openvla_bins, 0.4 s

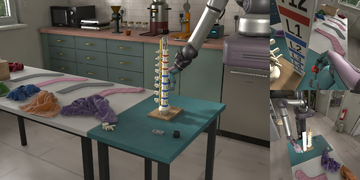R 147 9 1530, -8 100 -4, -90 -6 43, 12, tips 17 28 107, 18 64 108, 6 45 65, -10 42 58, -22 41 53. Base. Camera 561, -1 -95 -32

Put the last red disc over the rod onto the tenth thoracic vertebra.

147 63 103 120 185 129 0 128 130 127 129 126 126 128 128 127 127 129 127 128 128 128 128 128 128
